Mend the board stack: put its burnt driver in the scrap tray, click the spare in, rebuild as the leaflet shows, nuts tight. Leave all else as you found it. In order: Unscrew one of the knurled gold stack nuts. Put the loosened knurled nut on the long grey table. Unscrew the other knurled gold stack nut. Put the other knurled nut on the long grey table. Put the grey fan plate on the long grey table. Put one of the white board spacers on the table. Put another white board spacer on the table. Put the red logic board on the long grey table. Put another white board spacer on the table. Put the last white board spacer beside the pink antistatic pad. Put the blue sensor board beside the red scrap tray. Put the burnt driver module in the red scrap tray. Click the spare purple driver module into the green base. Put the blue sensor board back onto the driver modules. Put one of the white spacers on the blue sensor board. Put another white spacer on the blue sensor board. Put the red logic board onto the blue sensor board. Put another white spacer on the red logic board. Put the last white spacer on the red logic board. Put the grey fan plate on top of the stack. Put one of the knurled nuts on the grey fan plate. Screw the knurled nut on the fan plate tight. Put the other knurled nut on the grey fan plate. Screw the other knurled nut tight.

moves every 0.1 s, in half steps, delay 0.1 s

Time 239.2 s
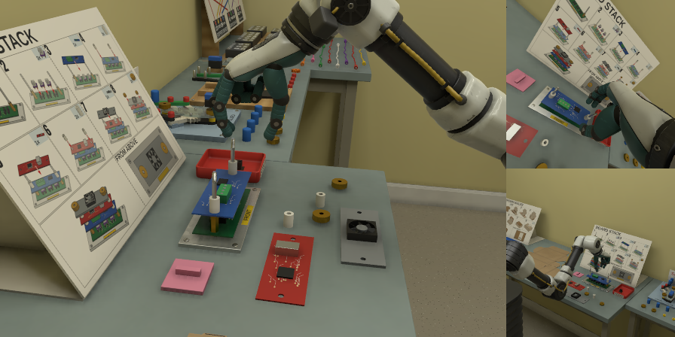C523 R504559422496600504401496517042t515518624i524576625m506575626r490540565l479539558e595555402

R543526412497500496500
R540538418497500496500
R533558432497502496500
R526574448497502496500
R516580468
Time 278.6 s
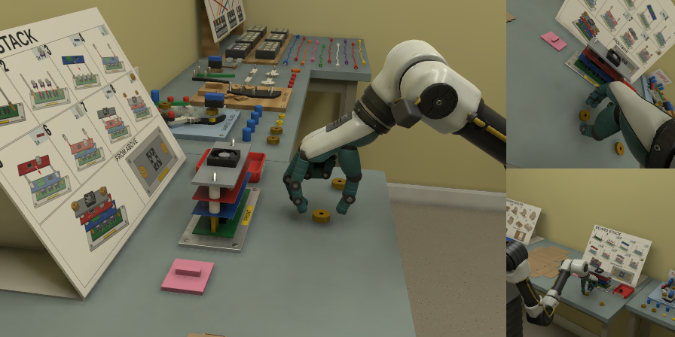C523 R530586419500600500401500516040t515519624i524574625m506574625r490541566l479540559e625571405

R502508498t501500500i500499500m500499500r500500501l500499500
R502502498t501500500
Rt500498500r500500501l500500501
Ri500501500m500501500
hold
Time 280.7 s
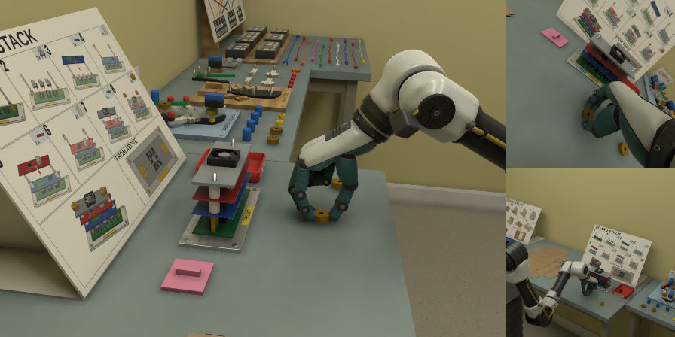C523 R530588419500600500401500516018t515529624i524562625m506562625r490540562l479540556e626571405

R502482498t501514496r500500497l500500498
R502474498l500500498
R500464498t501515496r500501497l500501498
R493446495i498493498l500501498
R482430491i498492498m499492497l500501498
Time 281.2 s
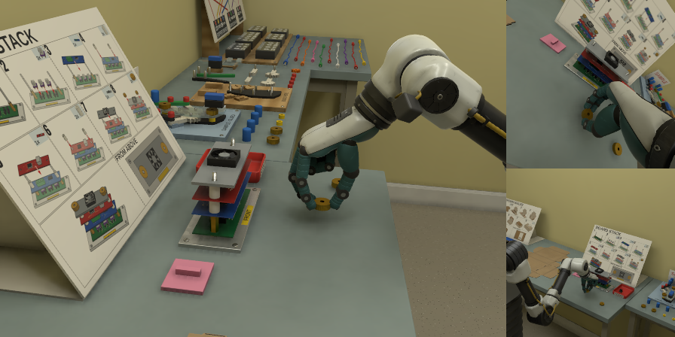C523 R530582419500600500401500516018t515529624i524561625m507562625r490541558l479541553e624571405

R460418482t502516495r500501498
R437416474t502517495i499491497l500501499
R419424466r499501499
R410436461m500492497r499502499
R404456460t502518495
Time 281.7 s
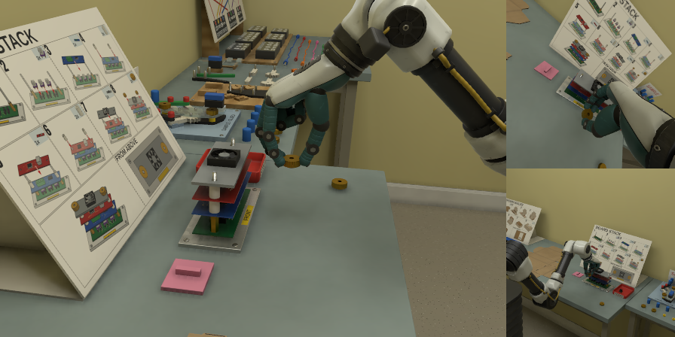C523 R515564413500600500401500516018t515529624i524561625m506562625r490542556l478542551e604563398

R402472459
R410492461
R426508468
R460516482500500502500
R486514493
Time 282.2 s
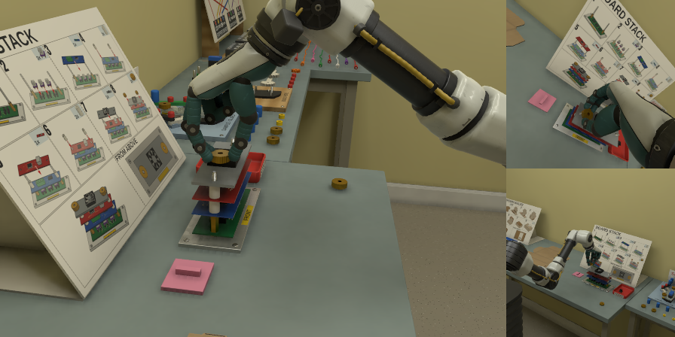C523 R492561405501600500401501516018t515529624i524561625m506562625r490543556l478542551e586548388

hold
hold
R502498500
hold
hold
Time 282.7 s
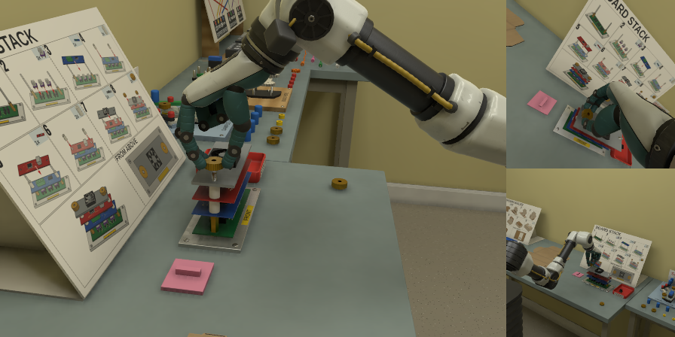C523 R492563405500600500401500516018t515529624i524561625m506562625r490543556l478542551e586548388

R502498498500500502500
R502500500503500504500
R504504499
R504506497
R502508498
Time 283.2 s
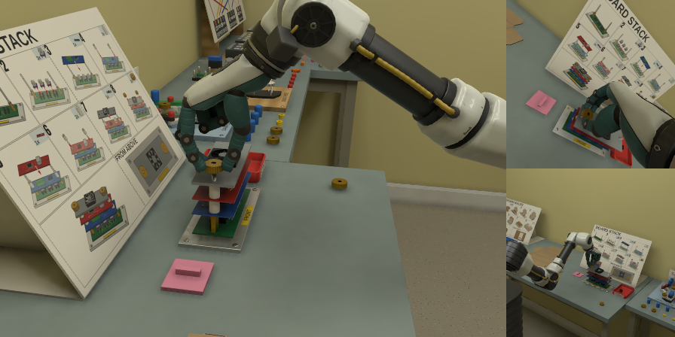C523 R492564405499600501401498516018t515529624i524561625m506562625r490543556l478542551e587549387

R502508498
R502506500
hold
hold
Rt501512497i499494498m500495498
Rt500503500i500499500m500499500
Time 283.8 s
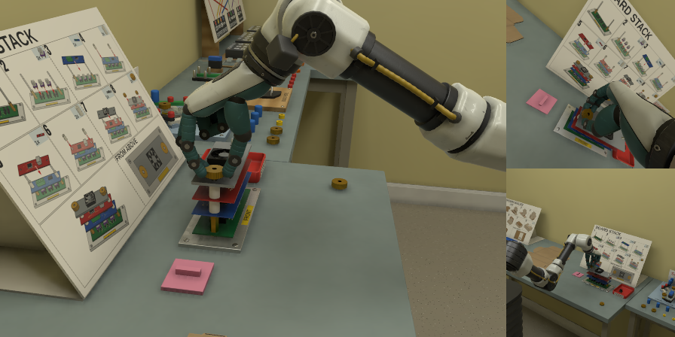C523 R492566405499600501401498516018t515529624i524561625m506562625r490543556l478542551e588550388

R502498498t500498500i500502500m500502500
Rt500497500i500504500m500504500
Rt500494500i500509500m500508500r500499501l500500501
Rt500488500i500514500m500513500r500498504l501498503
Rt500491500r500499503l501497504
Rt500495500i499506500m500506500r500498506l500499504
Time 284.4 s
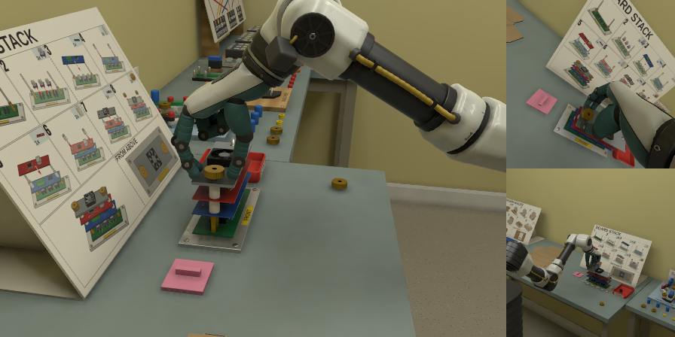C523 R492566405499600501401499516038t515519625i524572625m506573625r490542558l478541553e588550387

Rr500500504l500499502
Rt500501500r500499503l500500502
R508496498r500500502
R524494495500500498500r500500502l501500502
R536494495497500496500r500500502
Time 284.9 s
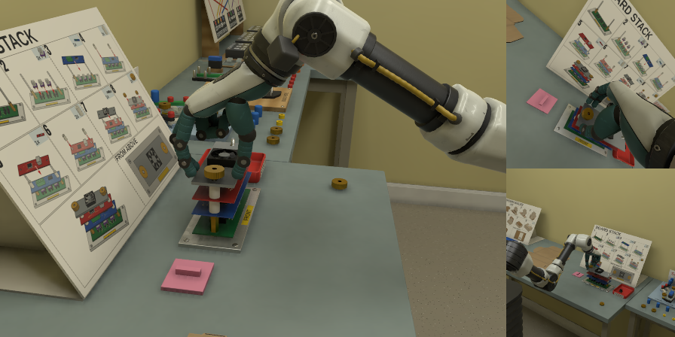C523 R493566405499600501401499516044t515517625i524576625m506576625r490541563l478540557e588550387

R529494502r500500502l500500502
R517498513l500500502
R512498518m500496499r500500501
R512498518i499493499m500496499
R513498516i498490500
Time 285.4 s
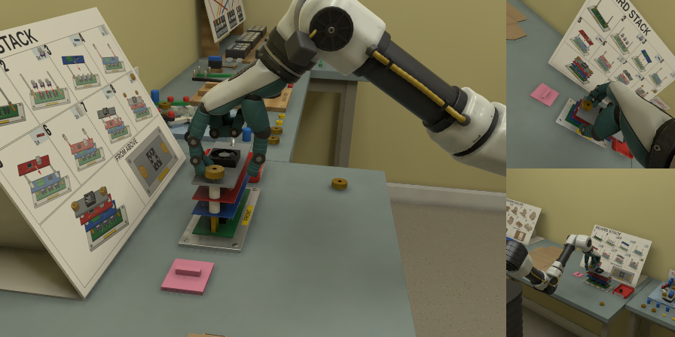C523 R497565406500600500401500516048t515518625i525584626m506577625r490541565l478539559e591553389

R519498512i498488499
R526498509i498486499m500501500
R531498502i499485498
R527498492i500486498
R516498487i500495499
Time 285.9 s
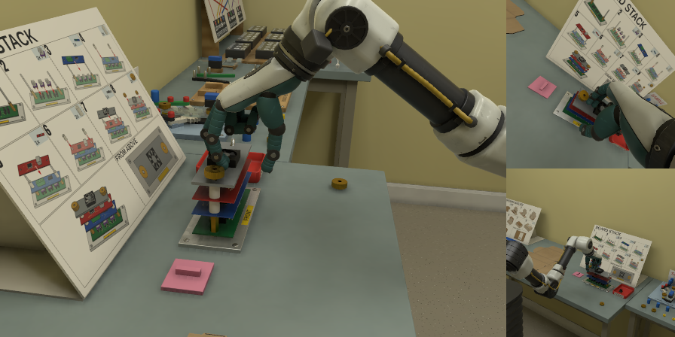C523 R502565410500600500401500516042t515518625i523572624m506576625r490541566l478539559e594555392

R504498481i501504501
R495498475i501507502
R490496473i501506501
R486498472i501508501
R487498474i501510501
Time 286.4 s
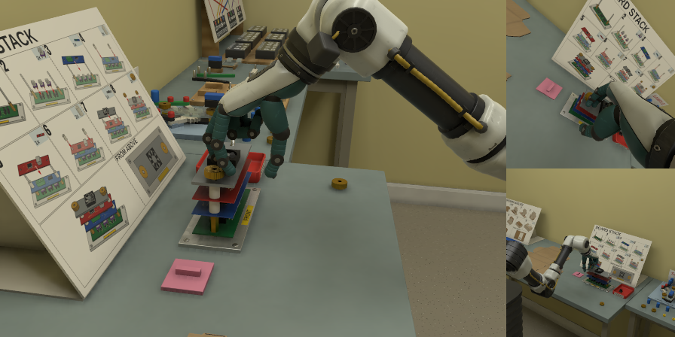C523 R503565405500600500401500516039t515518625i523568624m506575625r490541566l478539559e594556388

R488500472i502512501
R488500472i502514502m502506502
R487502474i502513502m502510504
R488504480i500503500m502512504
R485504485i499496500m502516505
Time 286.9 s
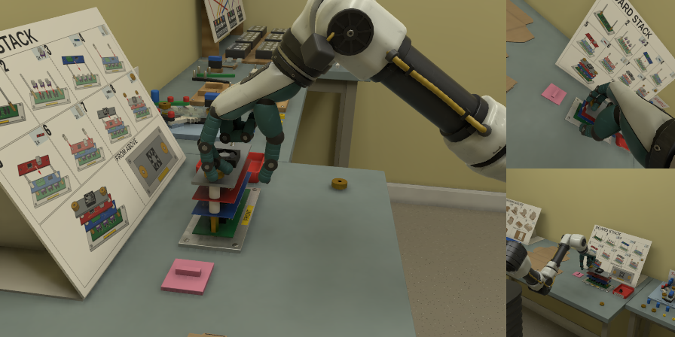C523 R500565399500600500401500517041t515518625i525582626m506566622r490541566l478539559e593554383

R478502490m502518505
R473502497i499496500m501518504
R476500505m500513502
R487496509m499497499
R501494514m499492498
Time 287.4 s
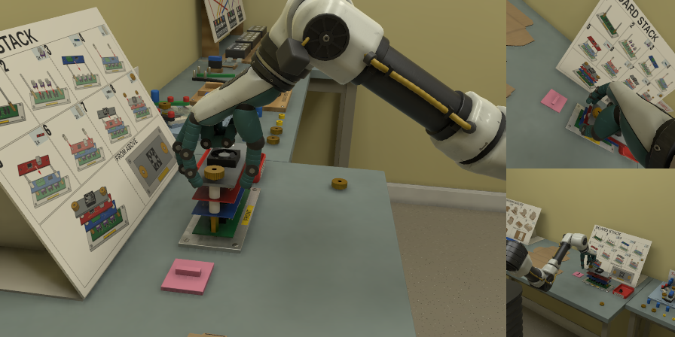C523 R494566398501600500401501516049t515518625i523577626m508586627r490541566l478539559e589551383

R508494521m499491498
R515496521
R515496523
R515498521m499495499
R512498520m499493499
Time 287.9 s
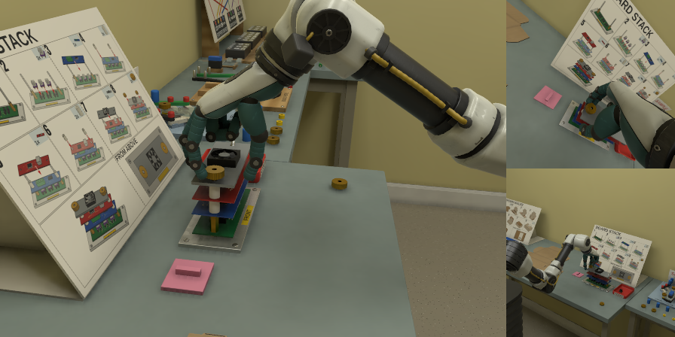C523 R496566404500600500401500516047t515518625i524578626m507581626r490541566l478539559e590552387

R512498518i500496499m499492499
R512498518i499493499m500494499
R513498516i499490499m500497499
R519498512i498488499m500502500
R526498507i498487499
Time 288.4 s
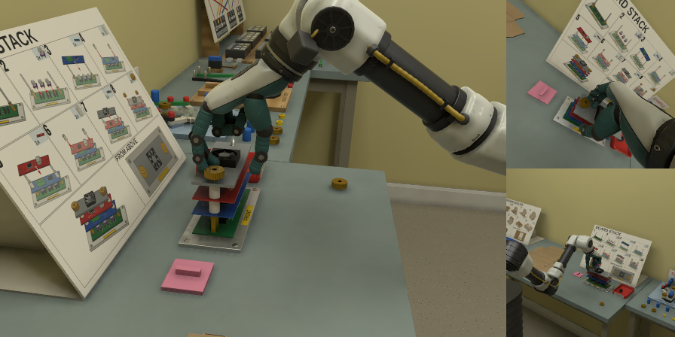C523 R498566409500600500401500516046t515518625i525584626m506573625r490541566l478539559e591553391

R531498500i498485499
R527498492i500487499
R518496486
R506496480i501504500
R497498474i501507501
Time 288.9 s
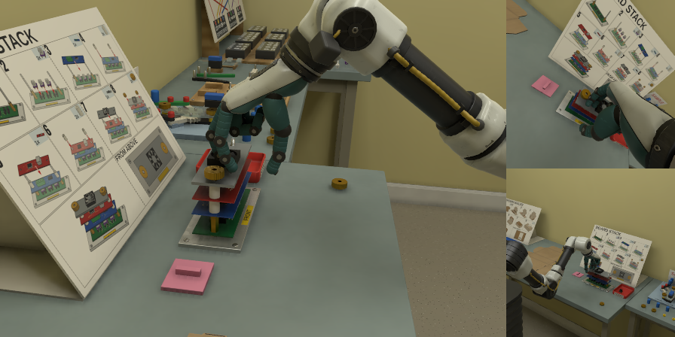C523 R504565408500600500401500516040t515518625i523569625m506576625r490541566l478539559e595556391

R490498471
R486498472i501507501
R486498472i501510501
R488500474i502512501m501504501
R488500472i502513502
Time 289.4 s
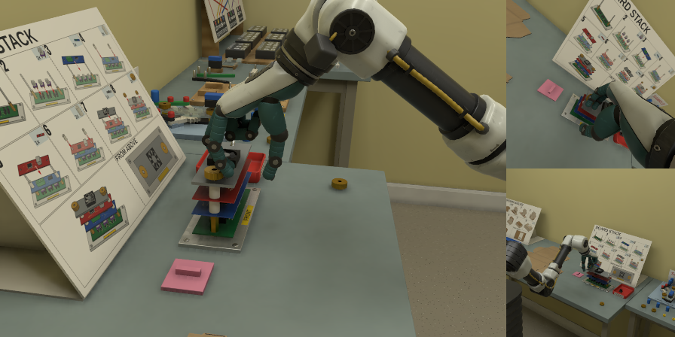C523 R502565403500600500401500517036t515518625i523569624m504569623r490541566l478539559e593555386

R487502476i501512501m502511503
R488502480i500503500m502513504
R485502485i499497500m503516505
R478502490i499495500m503519505
R473502497m502519504
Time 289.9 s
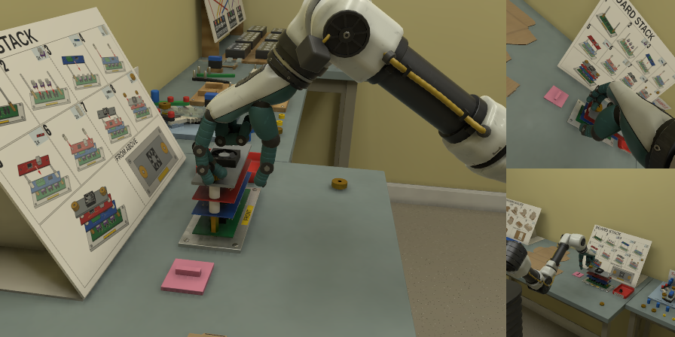C523 R499565398500600500401500516042t515518625i524579626m507570624r490541566l478539559e592553382

R476500503m500513502
R487494507m498497499
R501494514m498491499
R508496521m499490498
R515496523
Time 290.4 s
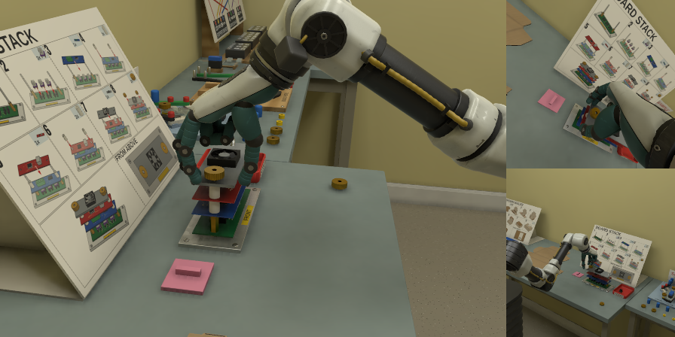C523 R495566400500600500401500516046t515518625i523577626m507580626r490541566l478539559e589551384

R515496521
R513498512m499495499
Rm499493499
R506498501i500497500m499492499
Ri500497499m499491498
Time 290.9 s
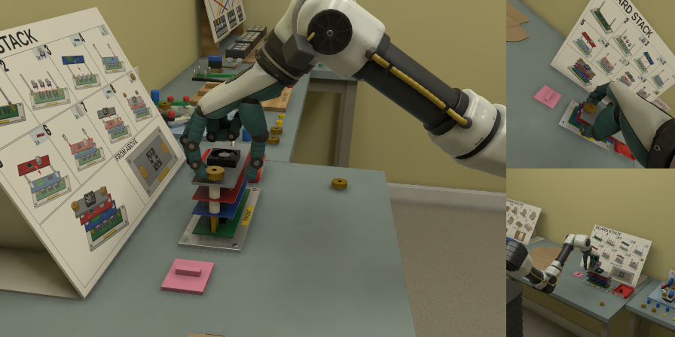C523 R496566404500600500401500516048t515518625i524579626m507581626r490541566l478539559e590552387

Ri500496499m499490498
Rm499490498
Ri499495500m499489498
hold
Rm500489497
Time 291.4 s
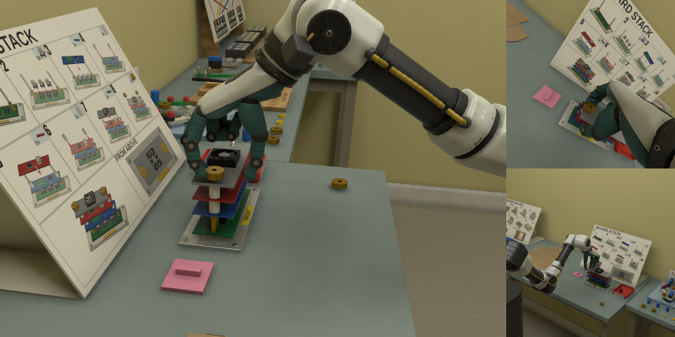C523 R496566404500600500401500516046t515518625i524578625m506579626r490541566l478539559e590552387

Ri499495499m500488497
Ri499494499
R509496506m500488497
R513496514m501487497
R514498518i499493500
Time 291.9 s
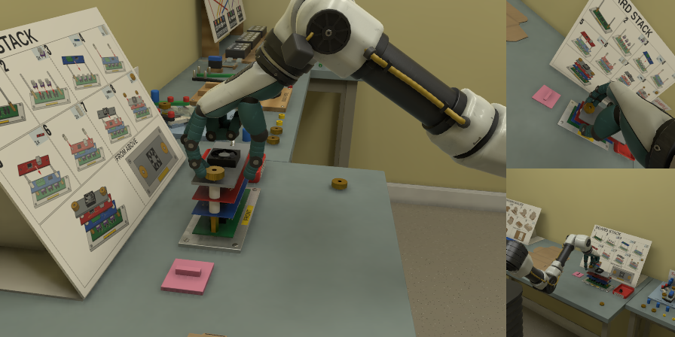C523 R496566405500600500401500516046t515518625i524579625m506577625r490541566l478539559e590552388

R513498516i499490499
R515498513i499488499m500496498
R518498510i499486498m500504501
R526500507i499485498m500509502
R531500502i499484498m500509503
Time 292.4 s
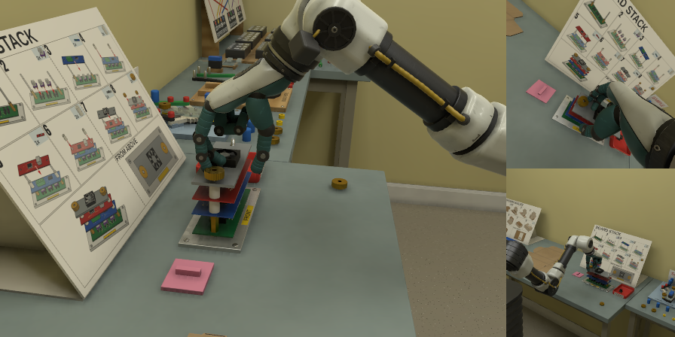C523 R499566409500600500401500516042t515518625i524581626m506569623r490541566l478539559e592553391

R529498492i500486498
R520496488i500497500
R507496482i501507501
R497498476i501509502
R490498471i501508501
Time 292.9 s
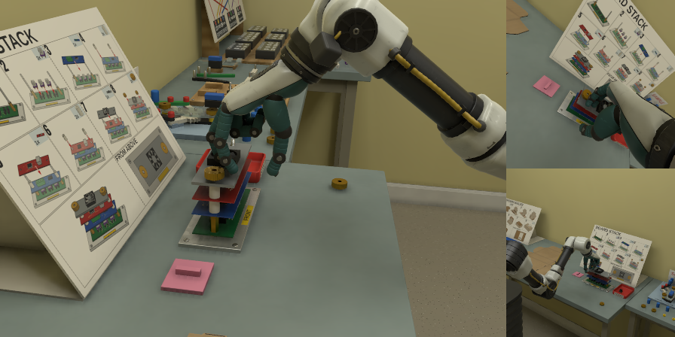C523 R503566407500600500401500516040t515518625i523570625m506576626r490541566l478539559e595556391

R488498470i501507501
R488498472i501510501
R488498474i501511501
R488500472i501513501m502507501
R487500474i501513501m502510502
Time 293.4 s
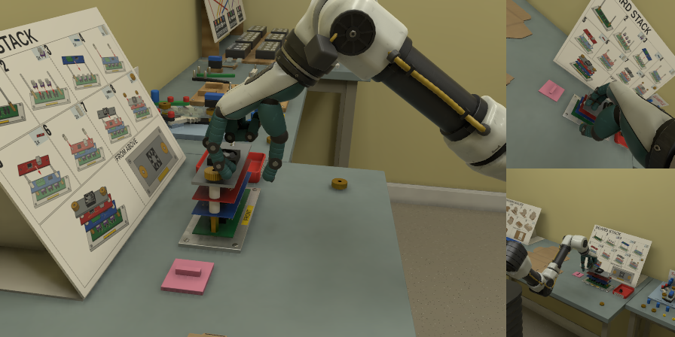C523 R502565402500600500401500517037t515518625i523572625m505568623r490541566l478539559e593555385

R488502480i501505501m502513503
R487502484i500497500m502516504
R480502490i500494500m501518505
R473502495m501518504
R476500503m500514502
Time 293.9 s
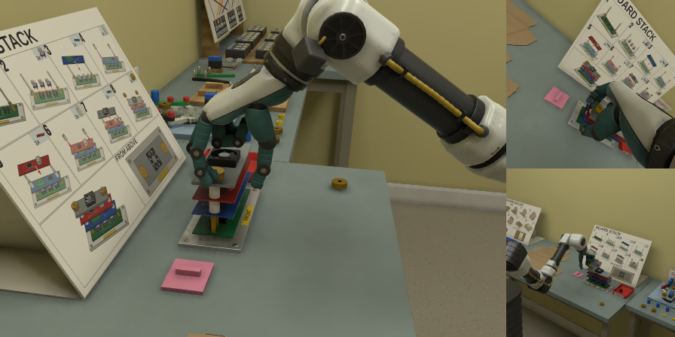C523 R497566397500600500401500516046t515518625i524578626m508579626r490541566l478539559e591553382

R485496507m499499500
R498492513m499492499
R506494519m499490499
R513496522
R515498523
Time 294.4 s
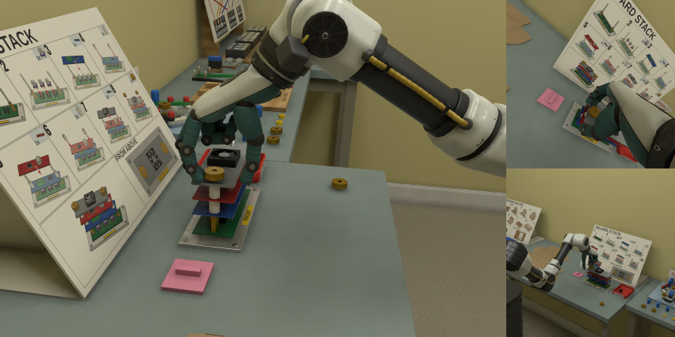C523 R495566401500600500401500516045t515518625i524576626m507579626r490541566l478539559e589551385

R515498523m499496499
R514498520m499494499
R512496518m499493498
R512498518i498494499m500494498
R513498516i497491499
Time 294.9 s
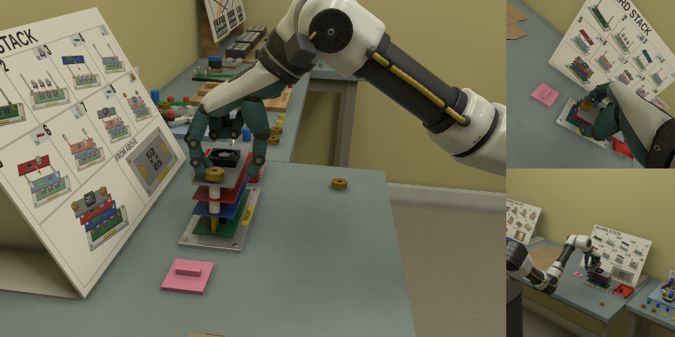C523 R497566406500600499401500516047t515518625i526583626m506576625r490541566l478539559e591553389

R517498515i497489499m500501500
R524498509i498487499m500502501
R531498504i499486499
R529498494i500487499
R520496488i500493499
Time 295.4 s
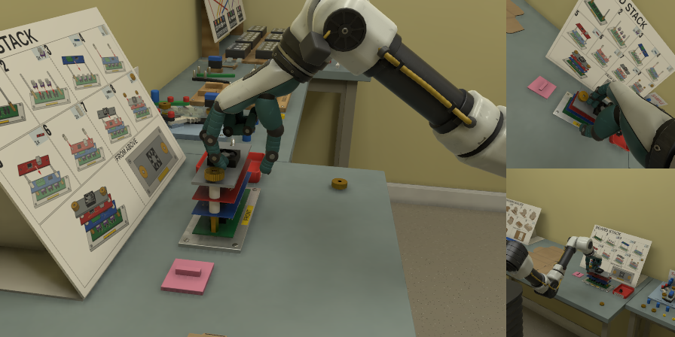C523 R502566410500600500401500516042t515518625i522572625m506576625r490541566l478539559e594555392

R506496480i501503500
R497498474i501507501
R490498473
R488498472i501507501
R488498472i502509501
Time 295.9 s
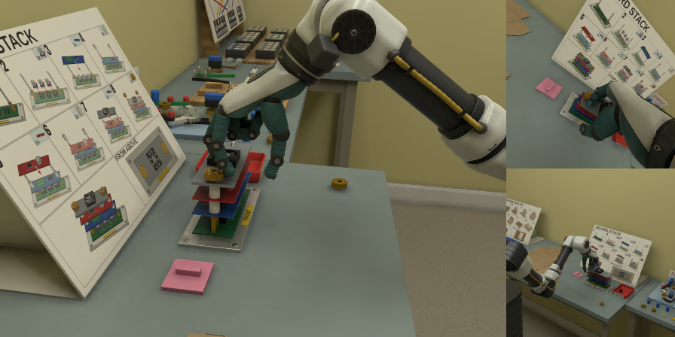C523 R503566405500600500401500516039t515518625i522568624m506575625r490541566l478539559e594556388

R488498474i502511502m501503501
R488500474i502513502
R487500474i502513501m502510503
R488502480i501505500m502513503
R486502482i500497500m502516504
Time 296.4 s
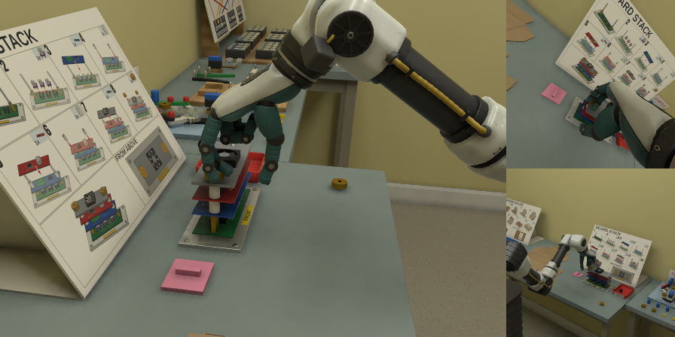C523 R500565400500600500401500517041t515518625i525581626m506566623r490541566l478539559e593554383

R480502490i499495500m502518504
R473502495m501519504
R476502503m500515503
R485496507m499499500
R497492513m499492499
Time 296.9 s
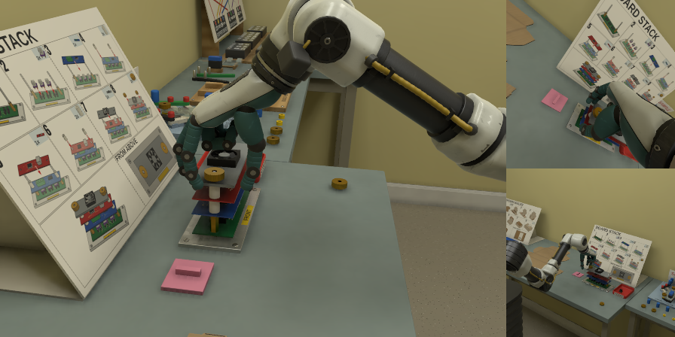C523 R495567398501600500401501516049t515518625i524577626m508587627r490541566l478539559e590551382

R506494519m499490498
R515496523
R517496523
Rm499496499
R507498505m499493499
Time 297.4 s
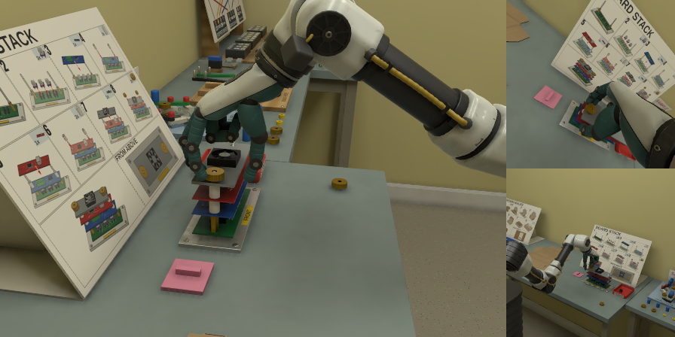C523 R496566403500600500401500516047t515518625i524578626m507581626r490541566l478539559e590552387

R506498501i500497500m499492499
Ri500497500m500491499
Ri499496499m500491498
Rm500490498
R509498506i499496499m500490498
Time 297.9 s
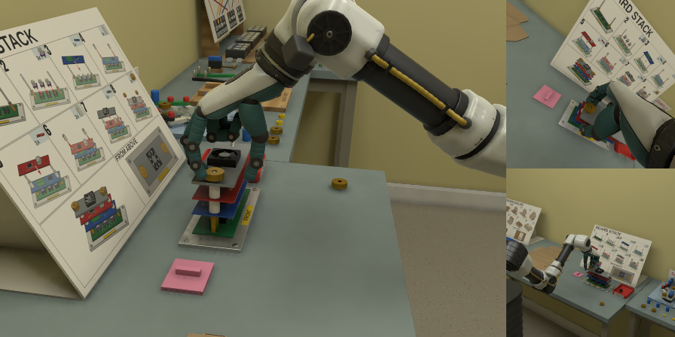C523 R496566404500600500401500516047t515518625i524578626m506580626r490541566l478539559e590552387

R511496514i499495499m500489498
R512498518m500489497
R511498516i498492499
R511498516i498490499
R508498517i498488499m500503501
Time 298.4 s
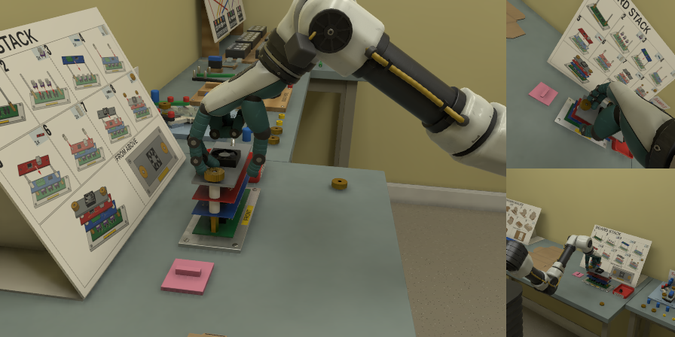C523 R497566407500600500401500516044t515518625i524583625m506569623r490541566l478539559e591553390

R499498515i499487499m500506502
R490496510i499488499m500507502
R481496496i500493499
R476496481i501500500
R478496453i501506501
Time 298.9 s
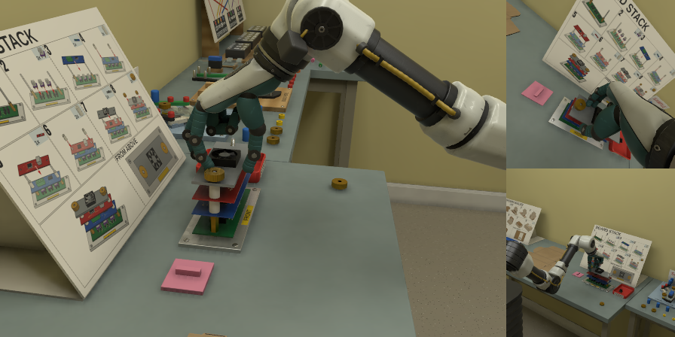C523 R495566410500600500401500516040t515518625i522568624m506576625r490541566l478539559e590551392

R489496435i501508501
R507496445
R522496469
R526498497
R521496512
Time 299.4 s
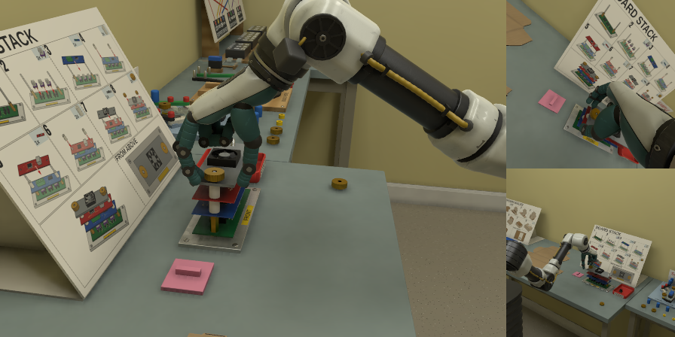C523 R495566399500600500401500516044t515518625i524576625m506576625r490541566l478539559e589551384

R513498524
R510498531m499496499
R511498532m498493499
R512496530m498491499
R512498528i499496500m499491499
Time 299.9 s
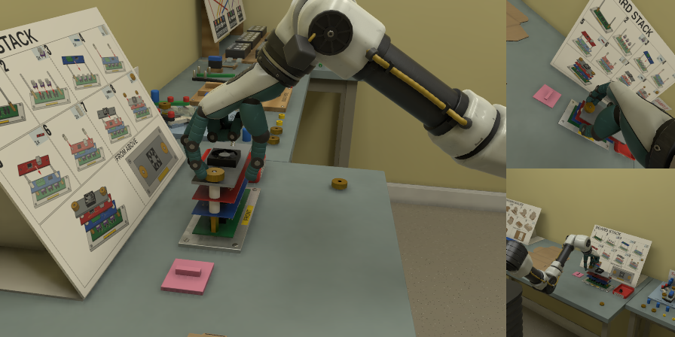C523 R497566405500600499401500515048t515518625i525581625m506580626r490541566l478539559e591553388

R508498527i498492500m500494499
R501498522i498489500m501500500
R491496514i498489499m501503500
R481496498i499493499
R476496482500498500500i500499500
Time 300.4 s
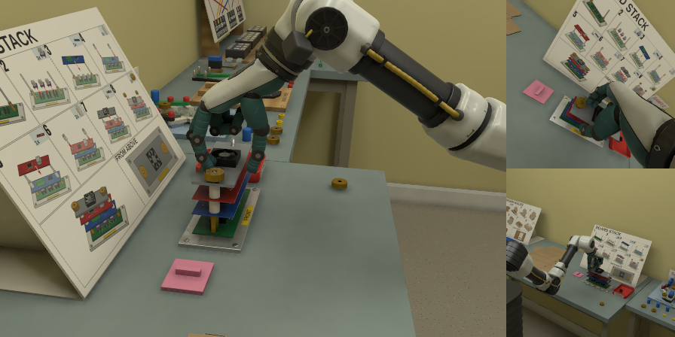C523 R496566411500600500401500516042t515518625i523573625m506575625r490541566l478539559e590552392

R479498470500484502500i501503501
R485500466500466502500i501504501
R493498477500440500500
R498496492500416500500
R502496500500404502500
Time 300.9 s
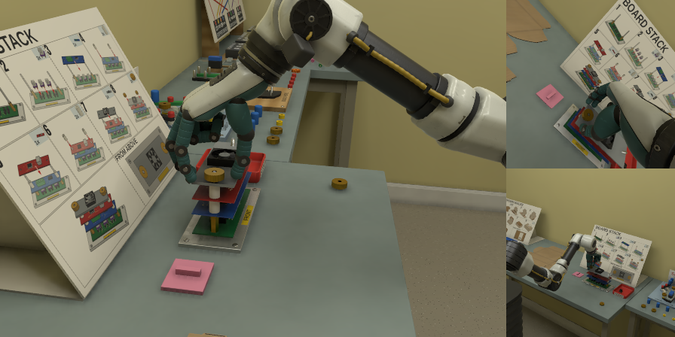C523 R492567404501600500401501484043t515518625i524575626m507576625r490541566l478539559e587549393

R502496502498410502500
R504494499498440500500
hold
hold
hold
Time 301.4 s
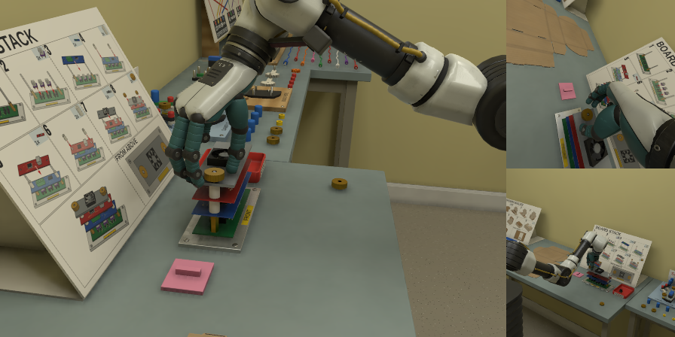C523 R492567405500600500422500437043t515518625i524575626m507576625r490541566l478539559e582541403

hold
hold
R502498500
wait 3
Rt500506500i500493500m500496501
hold
Ri500493500m500495500
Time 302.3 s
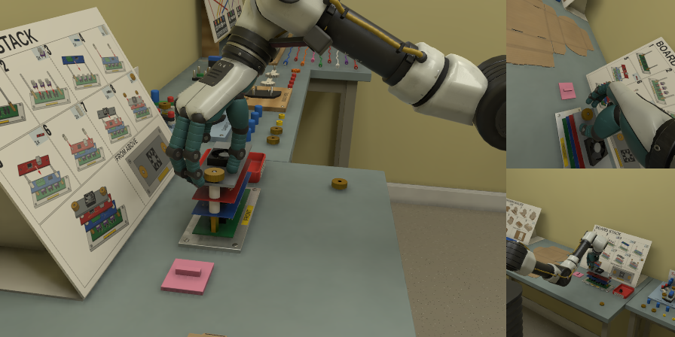C523 R492567405500600499422500438042t515518625i524575626m507576625r490541566l478539559e582541403

Rt500505500i500493500m500494500
Rt500505500i500493500m500494500
Rt500505500i500493500m500494500
Rt500505500i500493500m500494500
Rt500500499i500498499m500494499
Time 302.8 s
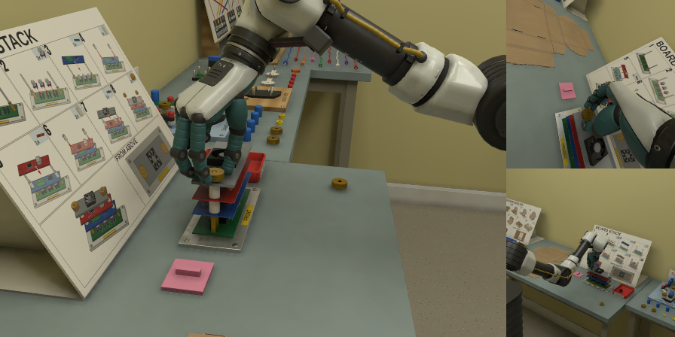C523 R492567405500600499422500438023t515527625i524563626m507567626r490541566l478539559e582541403

Rm500494500
Rt500502500i499497499m500499500
R502496500t501517496i498489497m499494497r500500499l501500499
Rt503528491i497484495m499490494r500500497l501500497
R502496500500512500500t503529489i497483494m499488494
R502496500500534502500t503528490r500500497
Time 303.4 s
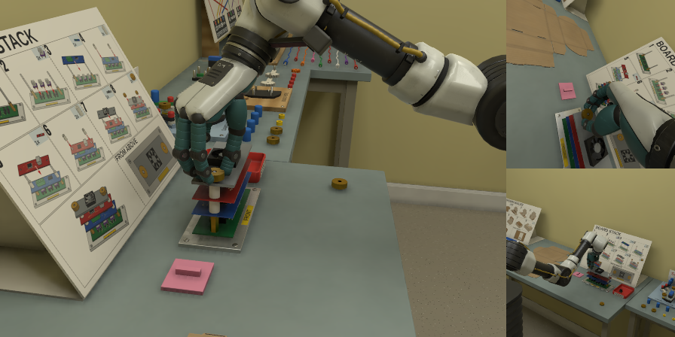C523 R492567405500600499422500437018t515529624i524561626m506561625r490541565l479539558e582541403

R502496498502552502500t503529489i497482494m500488495r500500497l501500498
R502496498502558500500t504532487i497480493m500486494l501501498
R502496500500560500500t504531488i497482493m499487494r500500497l500501498
R502496500500558500500t505527490i496485494m499488495l500500498
R502496498502558500500t506527490r500501497l500500498
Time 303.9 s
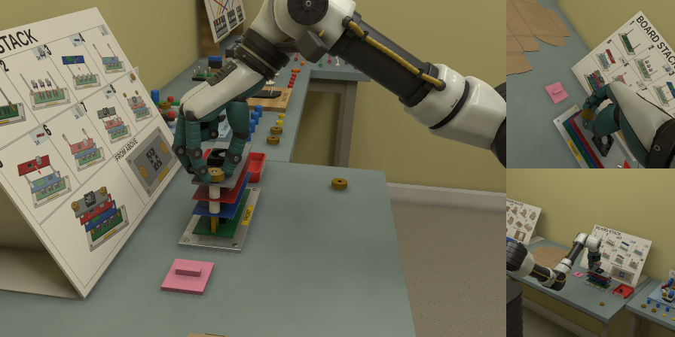C523 R492567405500600499403500475016t512529624i526559626m507562625r490541560l479540555e586548397

R502496500502558500500t507527490l500501498
R502496500500558500500
R502496500500558500500i497484494r500501498l500501498
R502496498502558500500
R502496498502558500500
